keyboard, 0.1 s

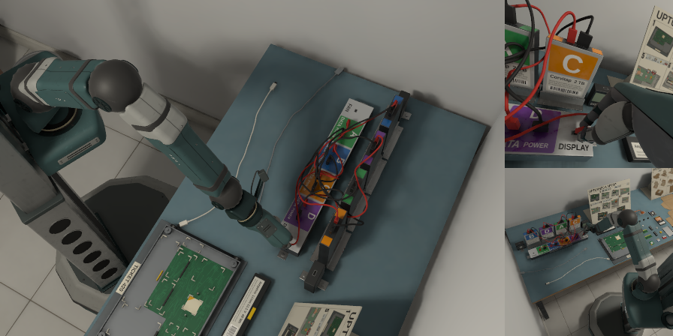R -14 1369 491, 26 94 21, 61 2 -79, 0, tips 10 34 126, 17 51 125, 6 44 66. Base. Camera 1431, -7 89 45, 100 7 0

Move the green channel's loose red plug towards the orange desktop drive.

> f1
